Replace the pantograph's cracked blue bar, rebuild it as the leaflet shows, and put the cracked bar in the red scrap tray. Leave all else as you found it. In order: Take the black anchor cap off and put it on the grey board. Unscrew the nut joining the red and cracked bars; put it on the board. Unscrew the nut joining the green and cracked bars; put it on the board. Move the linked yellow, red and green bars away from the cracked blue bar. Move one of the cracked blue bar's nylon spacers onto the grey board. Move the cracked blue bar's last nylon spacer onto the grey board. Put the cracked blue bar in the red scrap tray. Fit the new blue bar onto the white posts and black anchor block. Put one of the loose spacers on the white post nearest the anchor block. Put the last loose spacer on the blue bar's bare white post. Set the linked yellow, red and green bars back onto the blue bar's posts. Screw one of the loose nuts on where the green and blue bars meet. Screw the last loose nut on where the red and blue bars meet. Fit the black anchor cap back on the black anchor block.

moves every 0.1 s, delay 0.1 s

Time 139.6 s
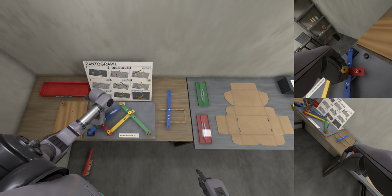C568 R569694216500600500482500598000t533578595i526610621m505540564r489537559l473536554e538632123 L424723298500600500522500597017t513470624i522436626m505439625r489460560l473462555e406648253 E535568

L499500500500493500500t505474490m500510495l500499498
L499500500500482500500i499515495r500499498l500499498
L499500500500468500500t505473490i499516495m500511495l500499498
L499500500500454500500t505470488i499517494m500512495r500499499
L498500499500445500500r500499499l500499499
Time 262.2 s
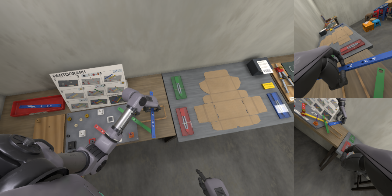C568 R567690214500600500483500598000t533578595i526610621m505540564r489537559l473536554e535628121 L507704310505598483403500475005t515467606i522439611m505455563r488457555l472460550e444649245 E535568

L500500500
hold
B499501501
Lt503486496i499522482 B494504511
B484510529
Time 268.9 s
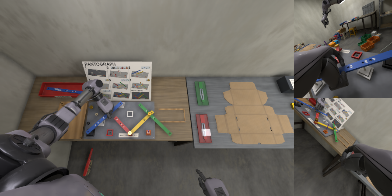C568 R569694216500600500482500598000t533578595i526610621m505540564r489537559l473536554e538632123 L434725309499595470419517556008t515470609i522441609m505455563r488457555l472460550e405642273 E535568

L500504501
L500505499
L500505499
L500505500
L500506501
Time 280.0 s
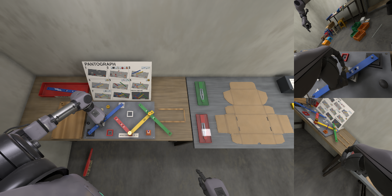C568 R569694216500600500482500598000t533578595i526610621m505540564r489537559l473536554e538632123 L424723299500600500429500570006t515469608i522442610m505456563r488457556l472460550e382632257 E535568

L501505500
L501506500
L500506500
L500506500
L500505500
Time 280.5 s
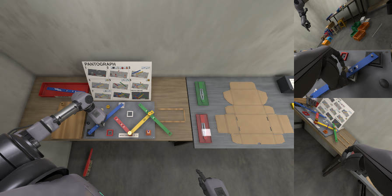C568 R569694216500600500482500598000t533578595i526610621m505540564r489537559l473536554e538632123 L425726299500600500429500570006t515469608i522442610m505456563r488457556l472460550e384634256 E535568

L500505500
L501506500
L501506500
L500506500
L499505500
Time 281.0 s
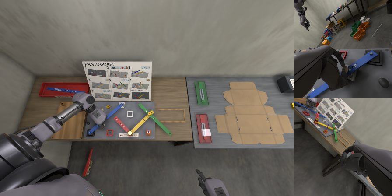C568 R569694216500600500482500598000t533578595i526610621m505540564r489537559l473536554e538632123 L425728299500600500429500570006t515469608i522442610m505456563r488457556l472460550e386636256 E535568

L500505500
L501505500
L501504500
hold
L500500500
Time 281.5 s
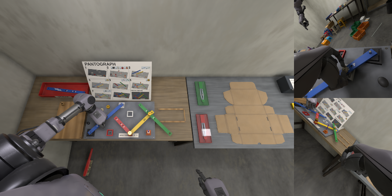C568 R569694216500600500482500598000t533578595i526610621m505540564r489537559l473536554e538632123 L424731299500600500429500570006t515470608i522442609m505456563r488457556l472460550e388637256 E535568

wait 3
L501500500
hold
Lt502495498i500504497
Lt501499499i500501499
Lt500501500i500499500
hold
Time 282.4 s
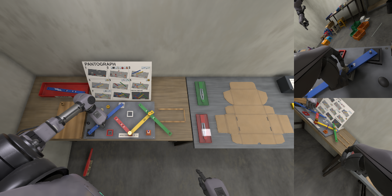C568 R569694216500600500482500598000t533578595i526610621m505540564r489537559l473536554e538632123 L425731299500600500429500570006t516470608i522442609m505456563r488457556l472460550e388637256 E535568

Lt499501500i500498500
Lt500503500i501495500m500501503r500501503l500501503
Lt500506500i501492500m500501507r500502506l500501504
Lt500506500i501492500m500502507r500503507l500501504
Lt500503500m500500506r500502506l500501505
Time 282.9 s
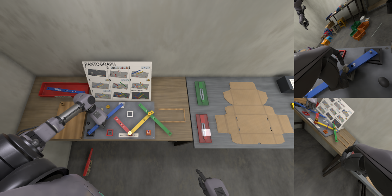C568 R569694216500600500482500598000t533578595i526610621m505540564r489537559l473536554e538632123 L425731299500600500429500570014t515474608i523435609m505457568r488459560l473461554e388637256 E535568

Lm500499505r500501504l500501504
L500498500r500500503l500501504
L500492500
L500484500m500500501
L499478501
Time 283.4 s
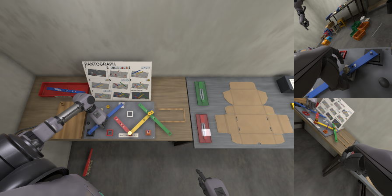C568 R569694216500600500482500598000t533578595i526610621m505540564r489537559l473536554e538632123 L425728299500600500429500570017t515476608i523432609m505456574r489460566l473462559e387637256 E535568

L498478504
L498484512
L498492523500500500500
L496498538
L494502546
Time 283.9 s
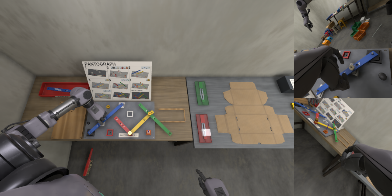C568 R569694216500600500482500598000t533578595i526610621m505540564r489537559l473536554e538632123 L424721305500600500429500570017t515476608i523432609m505456574r489460566l473462559e382631260 E535568

L494506544
L496510533
L497515518
L498516508
L500511503
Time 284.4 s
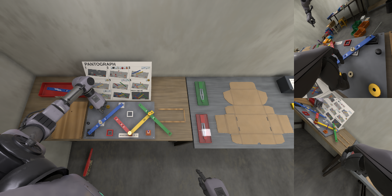C568 R569694216500600500482500598000t533578595i526610621m505540564r489537559l473536554e538632123 L421725322500600500429500570017t515476608i523432609m505456574r489460566l473462559e395636274 E535568

L500505501
hold
hold
hold
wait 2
L500509500
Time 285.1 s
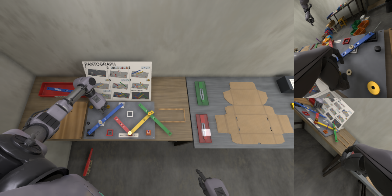C568 R569694216500600500482500598000t533578595i526610621m505540564r489537559l473536554e538632123 L421728322500600500429500570017t515476608i523432609m505456574r489460566l473462559e398638275 E535568

L501518501
L502522501
L501519500t500498500i500501500
L499511500t500495500i499504500
hold
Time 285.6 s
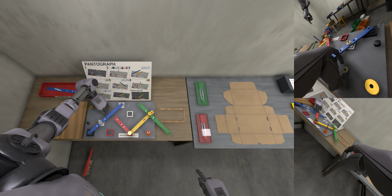C568 R569694216500600500482500598000t533578595i526610621m505540564r489537559l473536554e538632123 L421735323500600500429500570017t515476608i523432609m505456574r489460566l473462559e406640278 E535568

Li499505500
L500500500i499505500
L500500500500499500500t500499500i500505500
Lt500498500i500505500
Lt500497500i500505500
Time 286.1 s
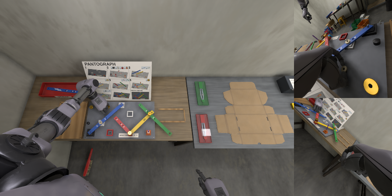C568 R569694216500600500482500598000t533578595i526610621m505540564r489537559l473536554e538632123 L421736323500600500429500570008t515471608i522439609m505456574r489460566l473462559e407640279 E535568

Lt500501500i500501500
Lt501498499i500502498m500500499r500500499l500500499
Lt501495498i500504497m500500497r500500497l500500497
Li500503498
Lt501497499i500502499m500500497r500500497l500500498
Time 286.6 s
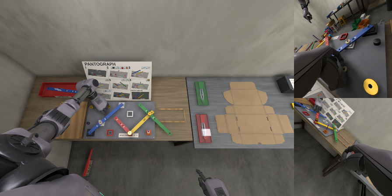C568 R569694216500600500482500598000t533578595i526610621m505540564r489537559l473536554e538632123 L421736323500600500428500570006t516470608i522442609m505456573r489460565l473462558e407640278 E535568

L500499500t501494498i500505498m500500497r500500497l500500498
L500493500m500500497l500500498
L500484500t500495499m500500497r500499497l500500498
L501473500
L506467501t501493497i500506497m500500497r500499498l500499498
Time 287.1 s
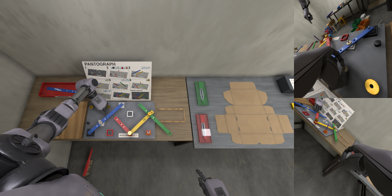C568 R569694216500600500482500598000t533578595i526610621m505540564r489537559l473536554e538632123 L421733323500600500428500570006t515470608i522442609m505456568r489460560l473462555e403639277 E535568

L519473503
L533485507t501492497i499507497m500500497r500499498l500499498
L549494511
L559498514500500500500
L558500513m500499499r500499499l500499499
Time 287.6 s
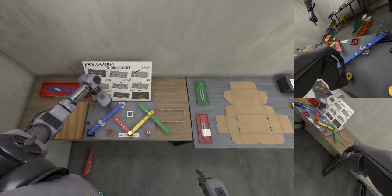C568 R569694216500600500482500598000t533578595i526610621m505540564r489537559l473536554e538632123 L434722326500600500428500570005t515469608i522442610m505456564r488458557l473461552e402640275 E535568

L552501511
L534502507
L517503504
hold
L502501501
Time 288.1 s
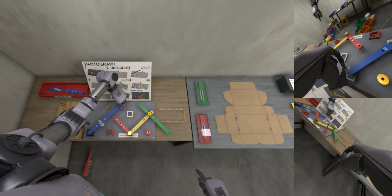C568 R569694216500600500482500598000t533578595i526610621m505540564r489537559l473536554e538632123 L455723330500600500428500570006t515469609i522442610m505455563r488457556l472460551e421644279 E535568

hold
hold
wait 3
L500502500
L500504500
L500505499
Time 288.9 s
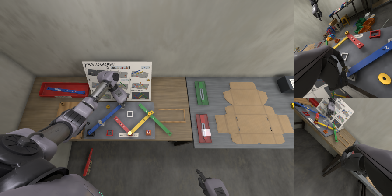C568 R569694216500600500482500598000t533578595i526610621m505540564r489537559l473536554e538632123 L456724331500600500428500570006t515469609i522442610m505455563r488457556l472460551e422644279 E535568

L500505500
L500506500
L500506501
L500505500
L500505500
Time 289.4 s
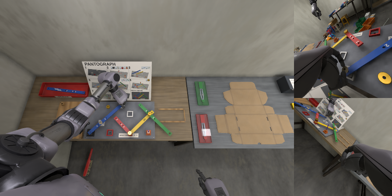C568 R569694216500600500482500598000t533578595i526610621m505540564r489537559l473536554e538632123 L456727331500600500428500570006t515469609i522442610m505455563r488457556l472460551e424644280 E535568

L500506500
L501506500
L501505500
L500505500
L500505500
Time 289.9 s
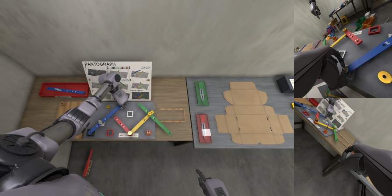C568 R569694216500600500482500598000t533578595i526610621m505540564r489537559l473536554e538632123 L456729330500600500428500570006t515469609i522442610m505455563r488457556l472460551e426644281 E535568

L500504500
hold
Lt503492497
hold
hold
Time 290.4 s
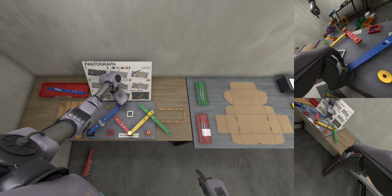C568 R569694216500600500482500598000t533578595i526610621m505540564r489537559l473536554e538632123 L456731331500600500428500570006t515469609i522442610m505455563r488457556l472460551e427644282 E535568

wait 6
Lt501496498i500504498
Lt500499500i500501500
Lt500501500i500499500
hold
Lt500502500i500498500
L500500500t500502500i500498500
Lt500505500i500494500m500500502r500501501l500501501
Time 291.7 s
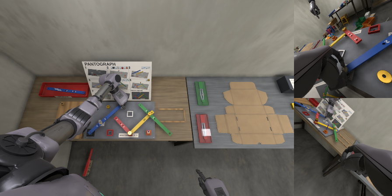C568 R569694216500600500482500598000t533578595i526610621m505540564r489537559l473536554e538632123 L456731330500600500428500570008t515471609i522441610m505455563r488457556l472460551e427644282 E535568

Lt500507500i501491500m500501505r500501505l500501504
Lt501505500m500500506r500501505l501502505
Lt500501500m500500506r500501505l500502505
Lt500499500m500500506r500501505l500501504
Lr500501504l500500503
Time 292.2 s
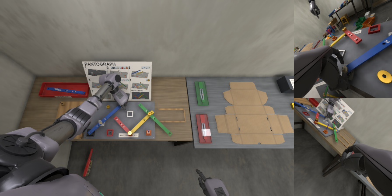C568 R569694216500600500482500598000t533578595i526610621m505540564r489537559l473536554e538632123 L456731330500600500428500570018t515476609i523432610m505456570r489459562l473463557e427644282 E535568

L500497500r500501503
L500490500m500500501
L500483500
L499478500
L500477500
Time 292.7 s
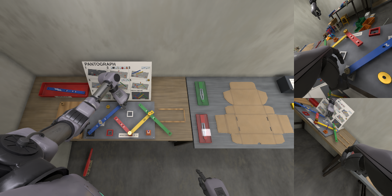C568 R569694216500600500482500598000t533578595i526610621m505540564r489537559l473536554e538632123 L456726331500600500428499570017t515476609i523431610m505456574r489460566l473462559e424644280 E535568

L500478500
L500484499
L500492500
hold
hold
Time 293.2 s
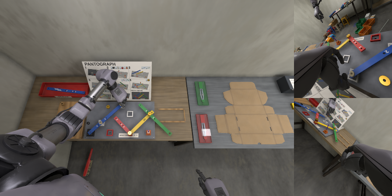C568 R569694216500600500482500598000t533578595i526610621m505540564r489537559l473536554e538632123 L456718330500600500428499570017t515476609i523431610m505456574r489460566l473462559e418644278 E535568

Lt500500501i500499502m500500501
Lt500505507i500493509m500500510r500501504l500500501
Lt500517514i502479515m500493529r501501521l501502513
Lt500529514i502473513m500466546r499477548l499492537
Lt500528507i502473504m500446538r496442550l493461547
Lm500451519r495441531l488440530
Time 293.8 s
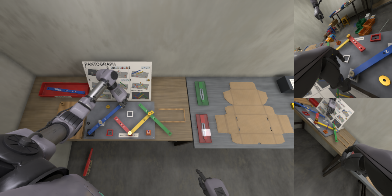C568 R569694216500600500482500598000t533578595i526610621m505540564r489537559l473536554e538632123 L456718331500600500428500570049t515493623i524409626m505448606r489460592l474465576e418644278 E535568

Lt500509498m500469503r496458507l489446506
Lm500486500r498481498l494473495
Ll498490496
Ll499496498
hold
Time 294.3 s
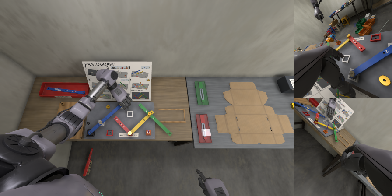C568 R569694216500600500482500598000t533578595i526610621m505540564r489537559l473536554e538632123 L456718331500600500428500570096t515512623i526395625m505394625r484394622l460399604e418644278 E535568

hold
L509500491499501501500t500492502i500503501m500503500r500503500l501503501
L521499481499502502500t500488502i499506501m500507500r501507500l501505503
L535499468498503502500t500486501i499509501m500510500r501510500l502507504
L543499461498503503500t500488500i499510500m500510500r501510500
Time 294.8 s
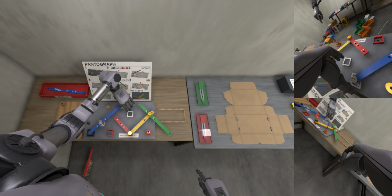C568 R569694216500600500482500598000t533578595i526610621m505540564r489537559l473536554e538632123 L461718326498600499430499571089t515503625i525400626m505399625r484399622l461402605e420646275 E535568

L548498456497503504500t500491500i499510500m500510500r501510500l501506503
L549498455497504504500t500491500i499510500m500511500r501510500l501506502
L546498459497504504500t500490500i499510500m500511500r501511500l502507502
L540499464497503504500t500495500i499510500m500511500r501511500l502509501
L528502475t500497500i499509500m500505500r500505500l502510500
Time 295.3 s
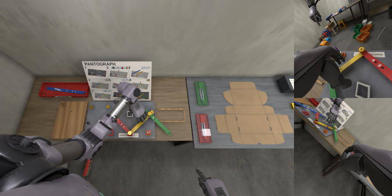C568 R569694216500600500482500598000t533578595i526610621m505540564r489537559l473536554e538632123 L484717304491599495434498575056t515487625i524416626m505416625r486416622l464413609e439652259 E535568

L514506487499501501500t500498500i500504500m500505500r500505500l501504500
L505506495i500503500m500504500r500504500l501503500
Lt500497500l501503500
Li500503500m500501500l501503500
L500500500t500499500i500500499l500499500
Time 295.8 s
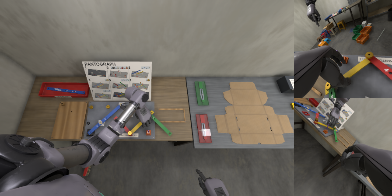C568 R569694216500600500482500598000t533578595i526610621m505540564r489537559l473536554e538632123 L490718298490599494435498576046t515484625i523424626m505424625r487423622l466423610e448653254 E535568

Lt500499500l500500499
Li500499500l500501500
Ll500501500
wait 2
L500507499
L500515499
L500520499
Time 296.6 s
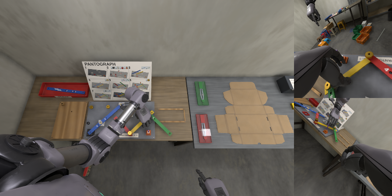C568 R569694216500600500482500598000t533578595i526610621m505540564r489537559l473536554e538632123 L490721298490599493435498576045t515483625i523424626m505423625r487424622l466423609e448653254 E535568

L500520500
L500518500
L500514500
L500508500
hold
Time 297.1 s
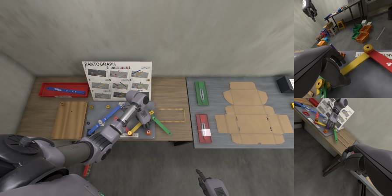C568 R569694216500600500482500598000t533578595i526610621m505540564r489537559l473536554e538632123 L490729298490599493435498576045t515483625i523424626m505423625r487424622l466423609e450652256 E535568

hold
Lt500498500i500502500m500502500r500502500l500502500
Lt500494500i499506500m500505500r500505500l501505500
Lt500491500i499509500m500508500r501508500l502508500
Lt500489500i499510500m500510500r501510500l502509500
Lt500489500i499511500m500511500r501511500l502510500
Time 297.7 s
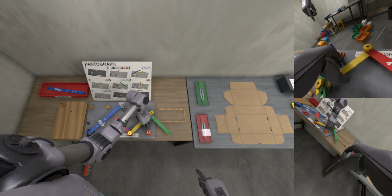C568 R569694216500600500482500598000t533578595i526610621m505540564r489537559l473536554e538632123 L490729298490599494435498576031t515476625i522431626m505430625r487430622l467430609e450652256 E535568

Lt500489500i499506500m500511500r501511500l502510500
Lt500500499i500501500m500505500r500505500l501505500
Lt501489497i499508498m500502499r500505500l501505500
Lt503469487i499518494m500506496r500504498
Lt506454476i498526489m500511494r501506497
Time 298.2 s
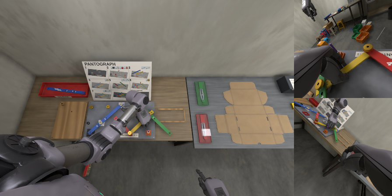C568 R569694216500600500482500598000t533578595i526610621m505540564r489537559l473536554e538632123 L490729298490599494435498576017t515470625i522438626m505438625r488441622l470442610e450652256 E535568

Lt507450469i498529486m500513493r501508497
Lt507451470i498530486m500514494r501507497l500501500
Lt507453472i498529486l500501500
Lt507455474i498528487m500513494
Lt506458477i498526488r501507497
Lt506461481i498524490m500511495r500506498
Lt505464483i498523491m500510496
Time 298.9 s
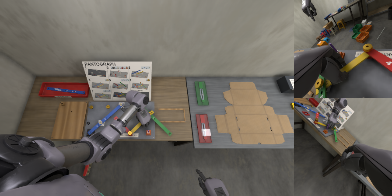C568 R569694216500600500482500598000t533578595i526610621m505540564r489537559l473536554e538632123 L490729298490599493435498576016t515468624i522437626m505438625r488440622l470443609e450652256 E535568

L500499500t505466485i498521492r500505498
L500495500t504467486i498520492m500509496
L500489500t504468486
L500482501t504469487
L500477501t504468486r500504499
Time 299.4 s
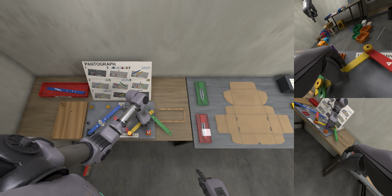C568 R569694216500600500482500598000t533578595i526610621m505540564r489537559l473536554e538632123 L490727298490599494435498576016t515469624i522437626m505438625r488440622l470443609e449652256 E535568

L499468500t504466485i498521492
L498462500t504465484m500510496r500505498
L493464501t504464483i498522491
L485473501499500500500
L473483502499500499500t505465484
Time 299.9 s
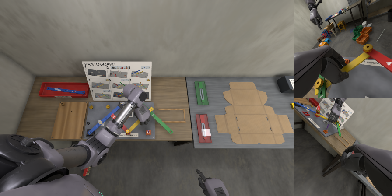C568 R569694216500600500482500598000t533578595i526610621m505540564r489537559l473536554e538632123 L488710298490599494435498576016t515469624i522437626m505438625r488440622l470443609e446653252 E535568

L464492503499500498500
L457498503
L454500503500500498500
L454502503500501498500
L458501503500501498500
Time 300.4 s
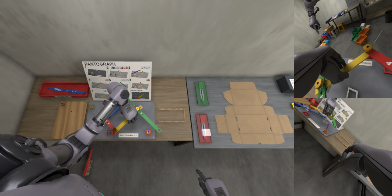C568 R569694216500600500482500598000t533578595i526610621m505540564r489537559l473536554e538632123 L469707299493600493435501576016t515469624i522437626m505438625r488440622l470443609e425652254 E535568

L467501502
L478500501499500499500
L489500501
L495500501
hold
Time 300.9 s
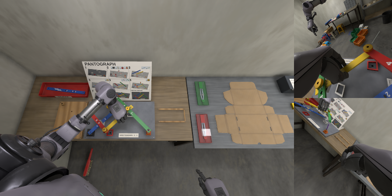C568 R569694216500600500482500598000t533578595i526610621m505540564r489537559l473536554e538632123 L456708300495600492436503577016t515469624i522437626m505438625r488440621l470443609e407647257 E535568

hold
hold
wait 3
L501506501
L501513502499500500500
L502516501
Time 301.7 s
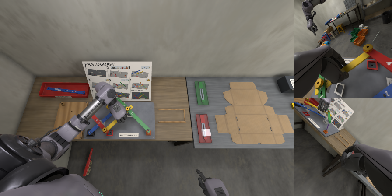C568 R569694216500600500482500598000t533578595i526610621m505540564r489537559l473536554e538632123 L456711300495600492436503577016t515469624i522437626m505438625r488440621l470443609e408648257 E535568

L501516501
L500517500
L500518499
L501516499
L501514499
